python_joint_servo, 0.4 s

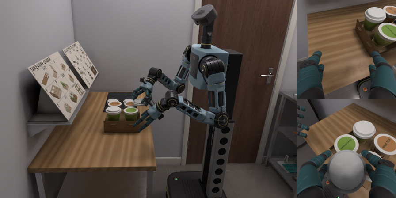R joints 14 8 -37 120 17 -80 90, 459 38 169, 50 50 -71, 71 -70 0, 69, tips 18 -43 131, 19 43 131, -19 53 130, -19 -53 130. L joints -14 12 20 133 37 -81 67, 449 293 149, 67 -24 -71, -34 -94 0, 112, tips 19 66 131, 19 -66 131, -19 -66 131, -19 66 131. Torso joints 794. Base. Camera 488 1390 717, -6 -93 -37, -100 6 2
right.servo_j([0.237, 0.134, -0.645, 2.098, 0.301, -1.401, 1.574])
right.gripper.move(0.069)
right.move_thumb(0.018, -0.043, 0.131)
right.move_index(0.019, 0.043, 0.131)
right.move_middle(-0.019, 0.053, 0.130)
right.move_ring(-0.019, -0.053, 0.130)
left.servo_j([-0.240, 0.201, 0.351, 2.320, 0.653, -1.414, 1.162])
left.gripper.move(0.112)
left.move_thumb(0.019, 0.066, 0.131)
left.move_index(0.019, -0.066, 0.131)
left.move_middle(-0.019, -0.066, 0.131)
left.move_ring(-0.019, 0.066, 0.131)
torso.move(0.794)
base.move(0.000, 0.000, 0.000)

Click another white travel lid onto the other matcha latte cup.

right.servo_j([0.320, 0.070, -0.676, 1.948, 0.290, -1.351, 1.581])
right.move_middle(-0.019, 0.003, 0.122)
right.move_ring(-0.019, -0.002, 0.122)
left.servo_j([-0.238, 0.203, 0.352, 2.320, 0.654, -1.416, 1.164])
left.move_thumb(0.019, 0.066, 0.132)
torso.move(0.793)
